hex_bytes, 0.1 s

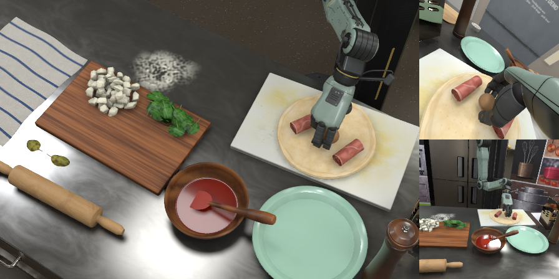R 291 1436 894, 0 100 0, -56 0 -83, 45, tips 20 23 149, 31 87 150, 8 86 150, -14 51 67. Camera 1491, -2 85 52, 100 2 0

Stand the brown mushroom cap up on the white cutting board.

8008008008008008007C98007D580080082C7FF8008348008007ED82D
